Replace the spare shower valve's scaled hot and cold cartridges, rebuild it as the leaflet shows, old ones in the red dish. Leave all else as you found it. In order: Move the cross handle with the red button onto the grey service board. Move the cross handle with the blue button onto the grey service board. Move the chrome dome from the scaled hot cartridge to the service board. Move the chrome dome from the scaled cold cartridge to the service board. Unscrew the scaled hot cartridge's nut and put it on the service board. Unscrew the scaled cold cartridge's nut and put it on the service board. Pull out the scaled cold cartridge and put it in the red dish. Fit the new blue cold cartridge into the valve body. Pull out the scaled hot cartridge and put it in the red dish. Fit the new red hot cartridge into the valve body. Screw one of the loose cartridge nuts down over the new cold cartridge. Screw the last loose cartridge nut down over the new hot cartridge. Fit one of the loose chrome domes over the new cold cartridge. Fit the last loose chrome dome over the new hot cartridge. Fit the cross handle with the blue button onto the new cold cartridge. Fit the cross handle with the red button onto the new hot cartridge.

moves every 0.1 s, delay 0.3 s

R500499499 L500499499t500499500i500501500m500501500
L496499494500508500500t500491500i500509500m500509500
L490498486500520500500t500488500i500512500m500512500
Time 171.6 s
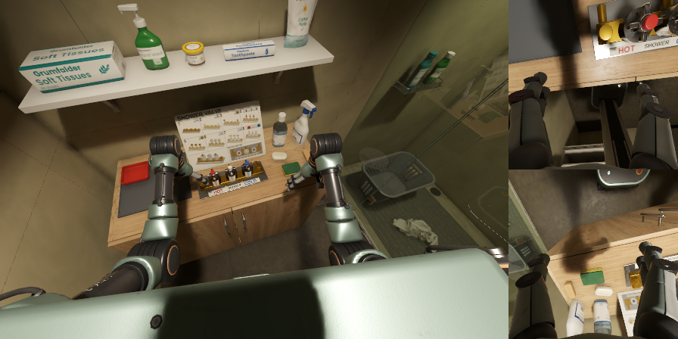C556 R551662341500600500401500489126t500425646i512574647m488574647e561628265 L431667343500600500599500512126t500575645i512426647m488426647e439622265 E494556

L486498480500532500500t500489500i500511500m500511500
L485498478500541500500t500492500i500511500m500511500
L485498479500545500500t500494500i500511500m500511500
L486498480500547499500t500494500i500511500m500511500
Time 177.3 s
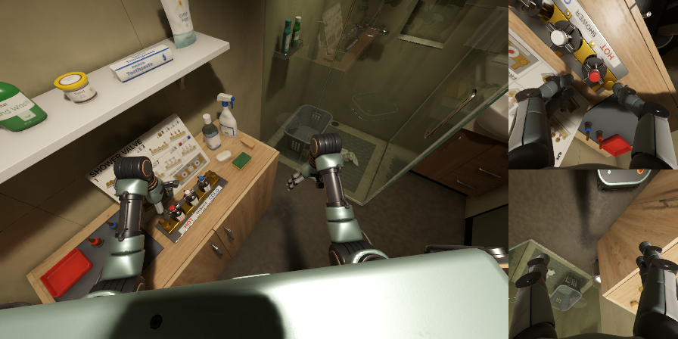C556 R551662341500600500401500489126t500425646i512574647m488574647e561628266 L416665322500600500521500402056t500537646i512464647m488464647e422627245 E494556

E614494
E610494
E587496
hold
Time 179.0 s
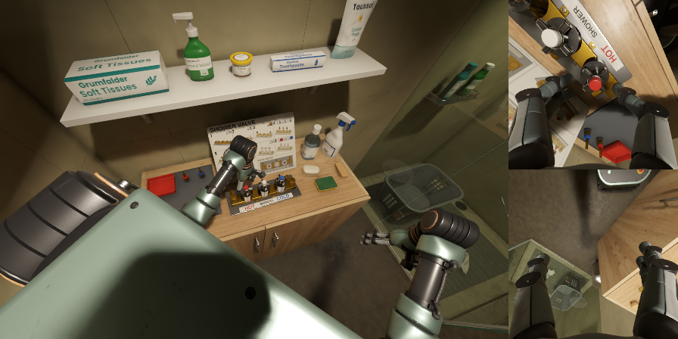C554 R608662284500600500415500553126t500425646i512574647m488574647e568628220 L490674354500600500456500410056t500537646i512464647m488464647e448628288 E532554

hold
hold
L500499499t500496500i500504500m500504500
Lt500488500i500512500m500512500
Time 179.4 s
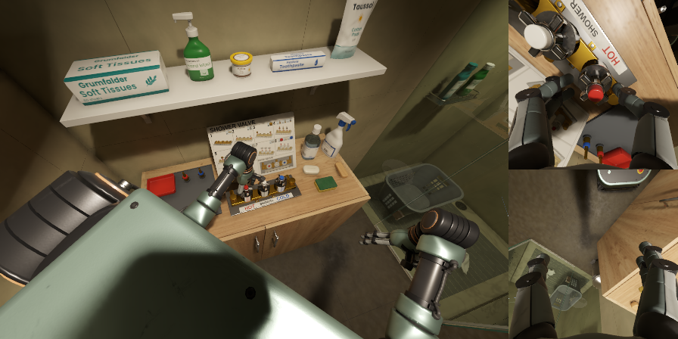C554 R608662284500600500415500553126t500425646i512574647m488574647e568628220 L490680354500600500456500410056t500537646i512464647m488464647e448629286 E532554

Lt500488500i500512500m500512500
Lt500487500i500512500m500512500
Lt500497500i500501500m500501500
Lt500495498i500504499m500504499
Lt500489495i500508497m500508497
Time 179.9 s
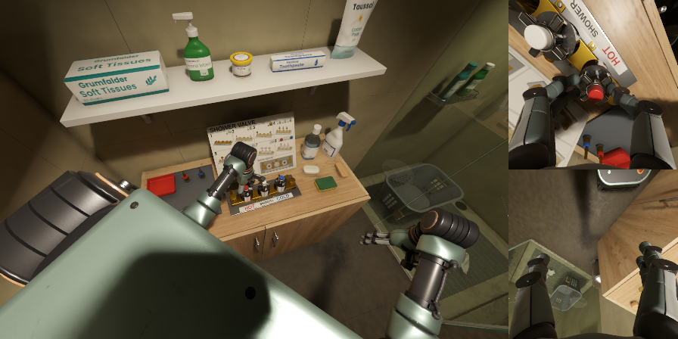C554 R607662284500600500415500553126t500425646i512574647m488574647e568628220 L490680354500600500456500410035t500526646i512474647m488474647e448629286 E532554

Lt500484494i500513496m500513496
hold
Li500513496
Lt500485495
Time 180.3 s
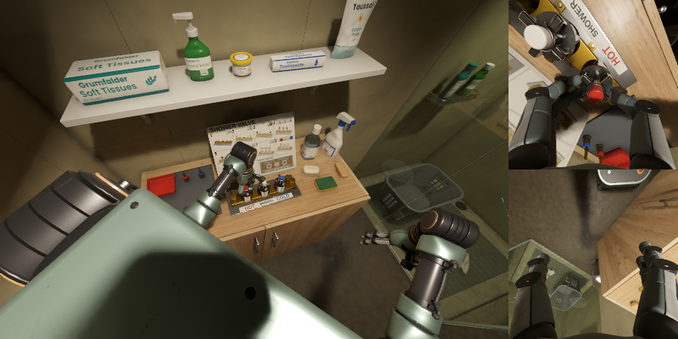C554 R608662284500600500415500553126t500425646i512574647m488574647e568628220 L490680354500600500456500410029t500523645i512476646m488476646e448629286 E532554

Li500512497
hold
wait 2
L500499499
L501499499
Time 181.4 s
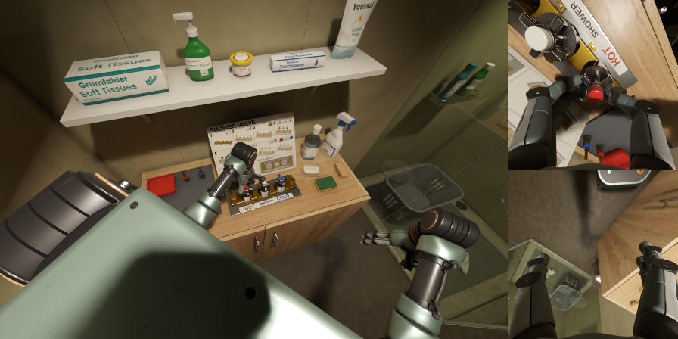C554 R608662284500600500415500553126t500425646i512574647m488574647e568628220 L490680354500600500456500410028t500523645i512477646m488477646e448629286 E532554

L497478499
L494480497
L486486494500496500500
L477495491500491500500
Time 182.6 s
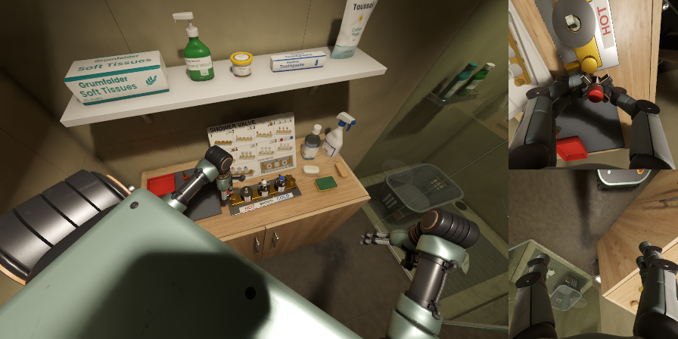C554 R608662284500600500415500553126t500425646i512574647m488574647e568628219 L467679346500600500502500400028t500523645i512477646m488477646e422624283 E532554

L482524493500493500500
L492521496
L498516498
L499512499t500489497i500509497m500509498
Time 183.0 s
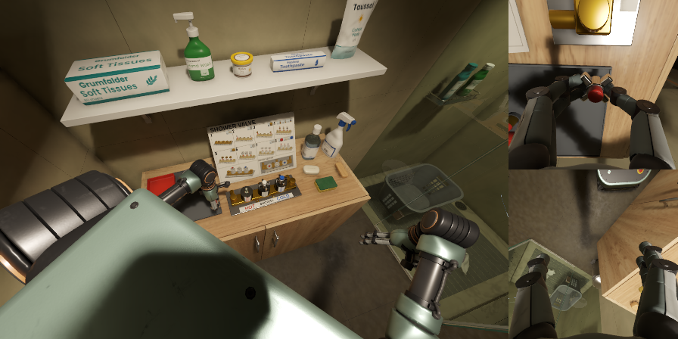C554 R608662285500600500415500553126t500425646i512574647m488574647e569628220 L453691341500600500529500404028t500523645i512477646m488477646e408618279 E532554

L500506499t500496499i500503499m500503499
Lt500501500i500499500m500499500
Lt500502500i500498500m500498500
Lt500503500i500497500m500497500
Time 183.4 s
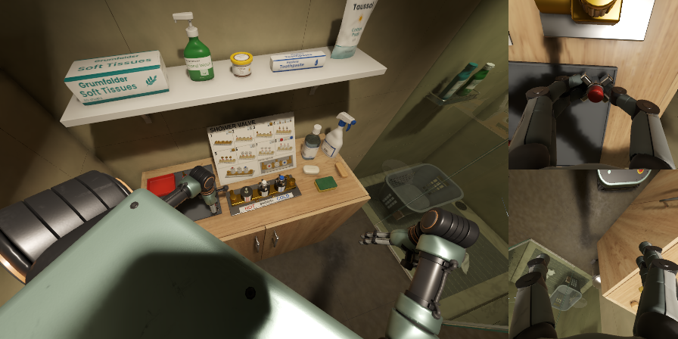C554 R608662285500600500415500553126t500425646i512574647m488574647e568628220 L452698341500600499530499404029t500523645i512477646m488477646e410619277 E532554

L500500499t500504500i500496500m500496500
Lt500511500i500489500m500488500
Lm500491500
Lt500507500i500493500
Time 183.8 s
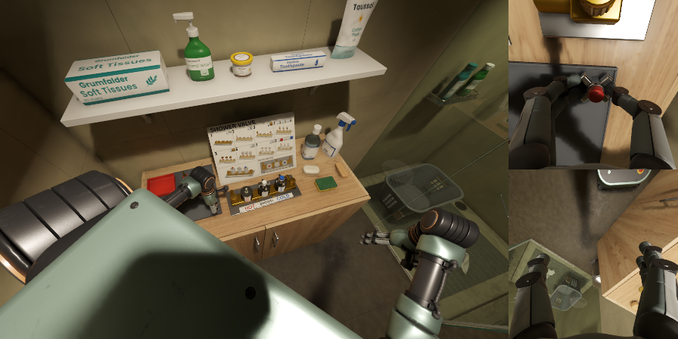C554 R608662285500600500415500553126t500425646i512574647m488574647e568628220 L452698341500600500530500404035t500526645i512474646m488474646e410619277 E532554

hold
hold
hold
L500489499t500501500
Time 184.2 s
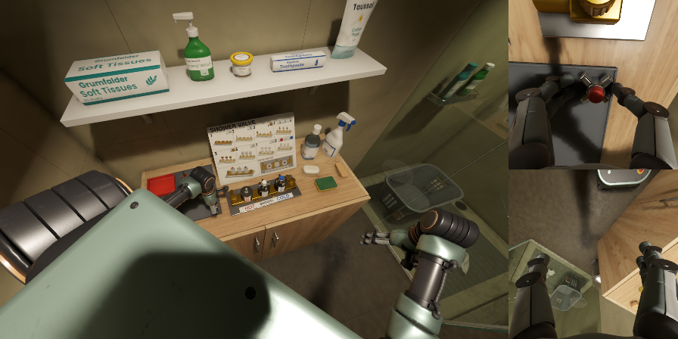C554 R608662285500600500415500553126t500425646i512574647m488574647e568628220 L452699341500600500530500404055t500536645i512464646m488465646e410620277 E532554

L500478499
L501473499
L504474500500501500500
L513474504500502500500
L524473507500504500500
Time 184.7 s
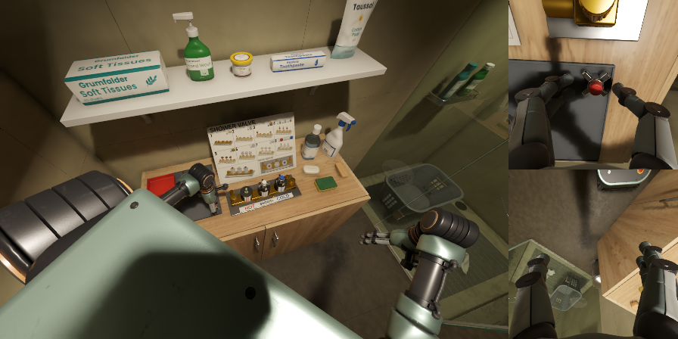C554 R608662285500600500415500553126t500425646i512574647m488574647e568628220 L452693341500600500529500404055t500537645i512464646m488465646e407618277 E532554

L534473510500508500500
L539474512500510500500
L539477512500511500500
L538481511500512500500
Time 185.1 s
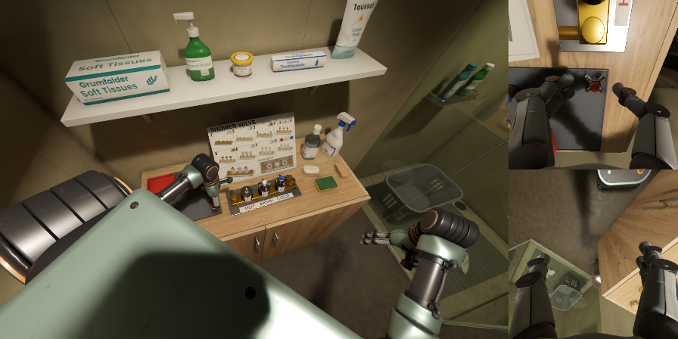C554 R608662285500600500415500553126t500425646i512574647m488574647e569628220 L460682343500600500525500403056t500537645i512464646m488465646e408618281 E532554

L538485511500513500500
L540488511500514500500
L541492512501514500500
L543495513501515500500
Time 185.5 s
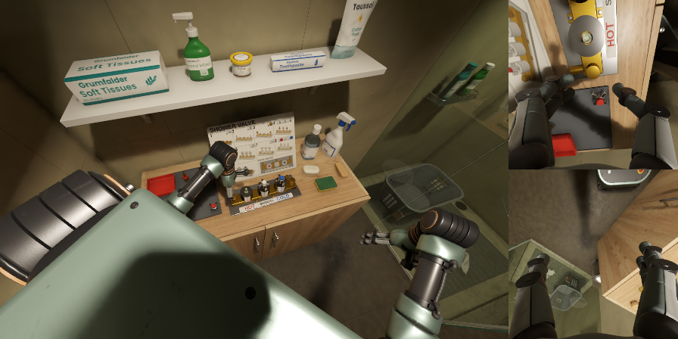C554 R608662285500600500415500553126t500425646i512574647m488574647e568628220 L476673349500600500508500400056t500537645i512464646m488465646e427625285 E532554

L546497514500516500500
L549498515500516500500
L551498515501516500500
L552499515501515500500
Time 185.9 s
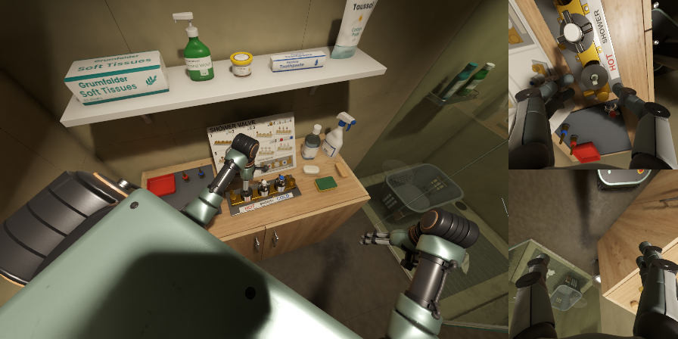C554 R608662284500600500415500553126t500425646i512574647m488574647e568628220 L494670355500600500486500401056t500537645i512464646m488465646e449628288 E532554

L548499515501513500500
L544498513501511500500
L534498510501507499500
L524499507500504499500
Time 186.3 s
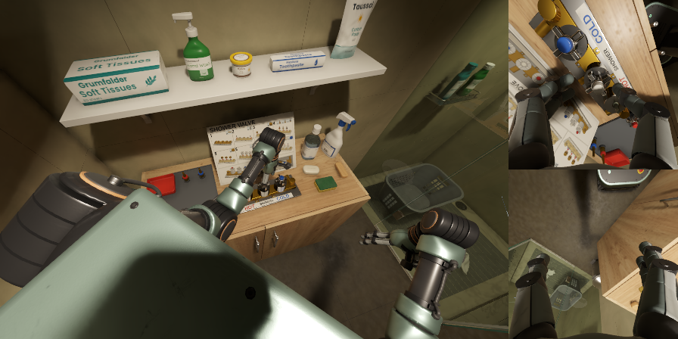C554 R607662284500600500415500553126t500425646i512574647m488574647e568628219 L516670362500600499464499407056t500537645i512464646m488465646e471623294 E532554

L511499503
hold
hold
hold
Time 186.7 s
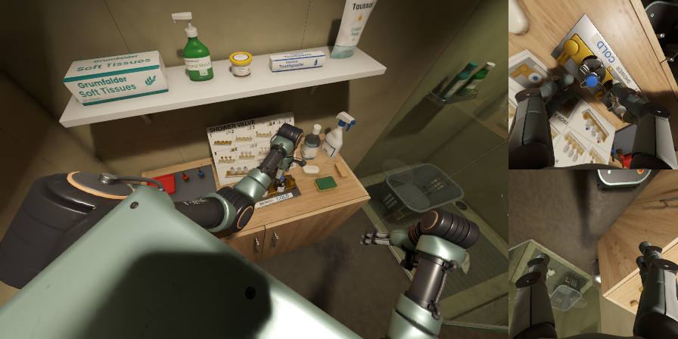C554 R607662284500600500415500553126t500425646i512574647m488574647e568628219 L530670366500600499454499411056t500537645i512464646m488465646e483616301 E532554

hold
hold
hold
L498500500
hold
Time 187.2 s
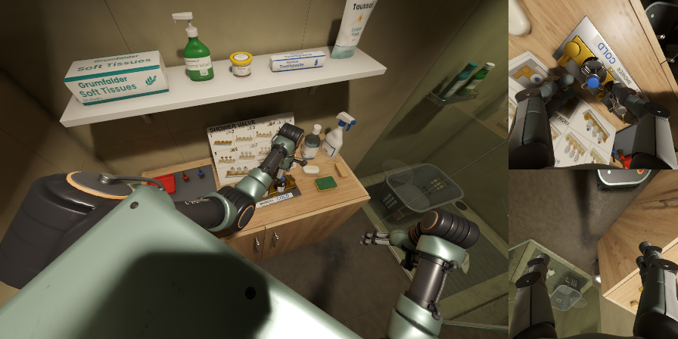C554 R607662284500600500415500553126t500425646i512574647m488574647e568628219 L530670366500600500455500411056t500537645i512464646m488465646e484615301 E532554

L499499499
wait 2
L500506500500499500500
L500513502500498500500
L500516501
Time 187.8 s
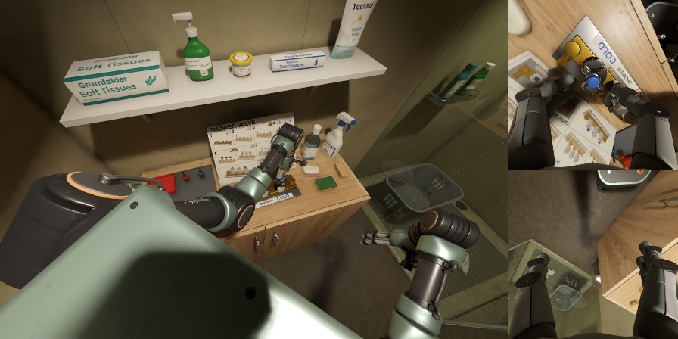C554 R607662284500600500415500553126t500425646i512574647m488574647e568628219 L530670366500600500455500411056t500537645i512464646m488465646e484616301 E532554

L500516500
L499514499
L499510499
L499505499
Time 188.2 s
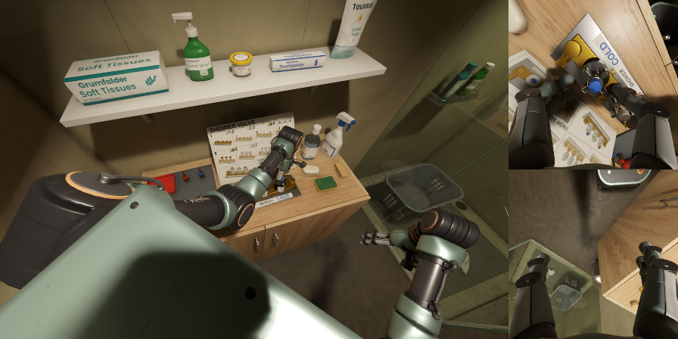C554 R607662284500600500415500553126t500425646i512574647m488574647e568628219 L530676367500600499456499410056t500537645i512464646m488465646e484615302 E532554

hold
hold
Lt500496500i500504500m500504500
Lt500488500i500512500m500512500
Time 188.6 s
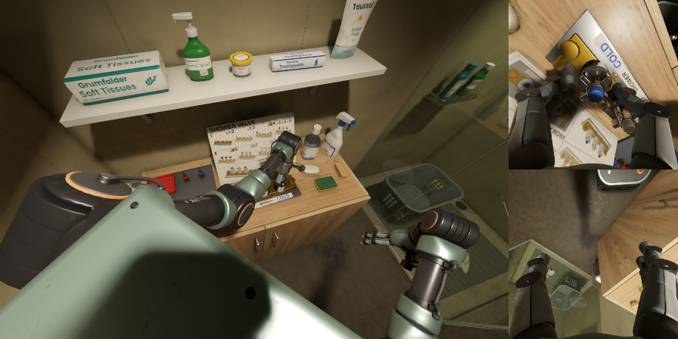C554 R607662284500600500415500553126t500425646i512574647m488574647e568628219 L530680367500600500456499410056t500537645i512464646m488465646e484615302 E532554

Li500512500
Lt500488500i500512500m500512500
Lt500495500i500504500m500504500
Lt500496499i500502499m500502499
Lt500491496i500507497m500506497
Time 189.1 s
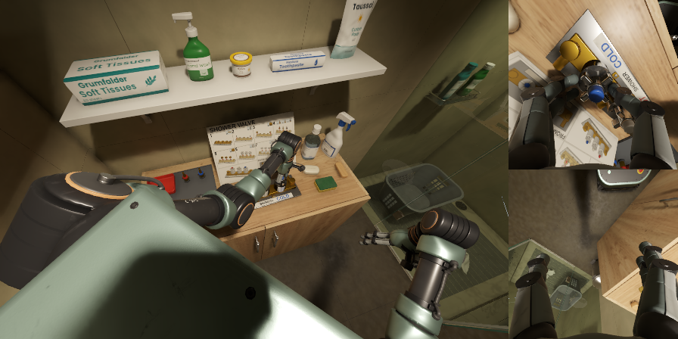C554 R607662284500600500415500553126t500425646i512574647m488574647e568628219 L530680367500600500456500410038t500528645i512473647m488473646e484615302 E532554

Lt500485494i500512496m500511496
Li500511497
Lt500486495i500512497m500512497
hold
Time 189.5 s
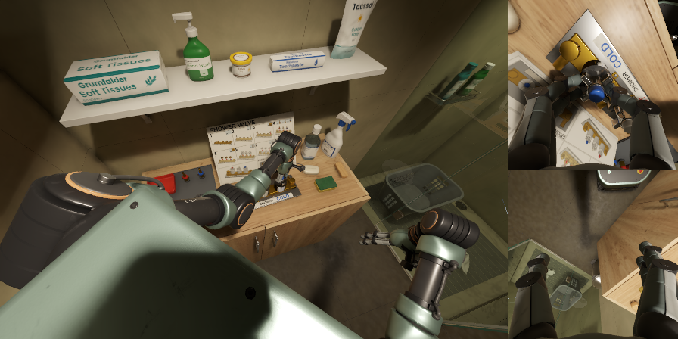C554 R607662284500600500415500553126t500425646i512574647m488574647e568628219 L530680367500600500456500410030t500524645i512476646m488476646e484615302 E532554

hold
hold
hold
L499498499
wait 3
L499489499
L499479498
L498475498
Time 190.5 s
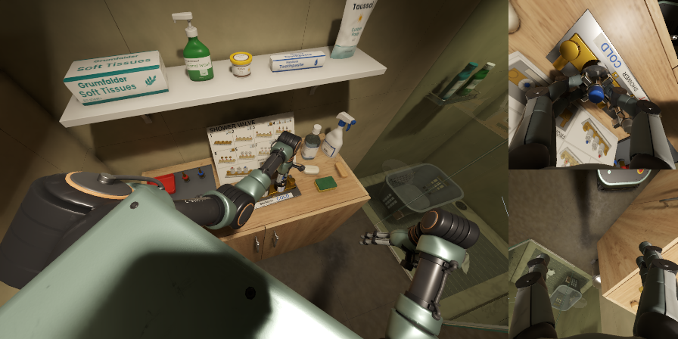C554 R607662284500600500415500553126t500425646i512574647m488574647e568628219 L530680367500600500456500410028t500523644i512477646m488477646e484615302 E532554

L495477497
L488480496
L481485493
L472491490500501500500
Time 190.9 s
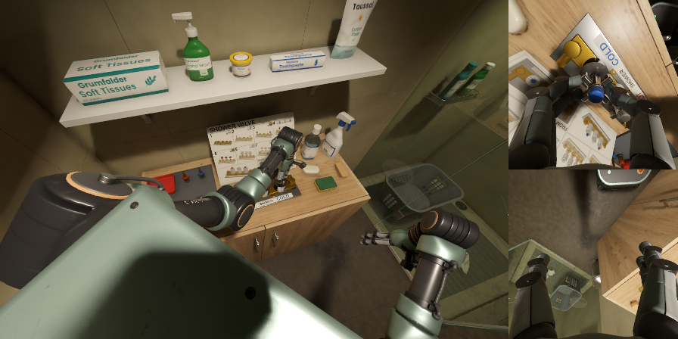C554 R607662284500600500415500553126t500425646i512574647m488574647e568628219 L530672366500600500456500410028t500523644i512477646m488477646e483616301 E532554

L465495488500502500500
L455497485500504500500
L449498483500505500500
L447499483500506500500
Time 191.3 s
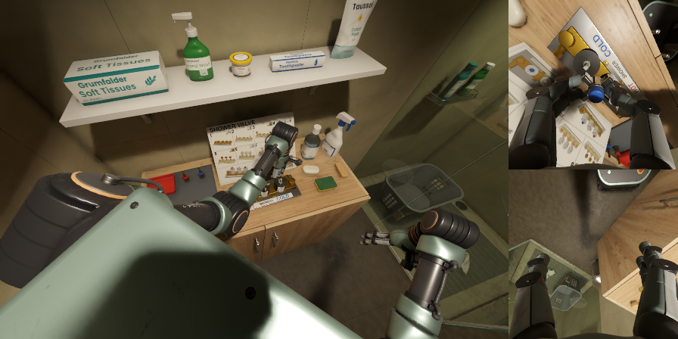C554 R607662284500600500415500553126t500425646i512574647m488574647e568628219 L522667364500600500456500410028t500523644i512477646m488477646e479619298 E532554

L448500483500506501500
L452501485499506501500
L459502488499505500500
L463504491500505500500
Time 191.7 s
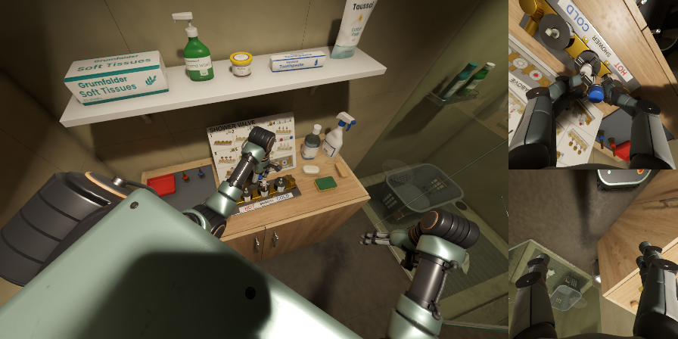C554 R607662284500600500415500553126t500425646i512574647m488574647e568628219 L499666357501600501448501414028t500523644i512477646m488477646e455628290 E532554

L464507493500505500500
L466510495499504500500
L467513498499504500500
L468516500500504500500
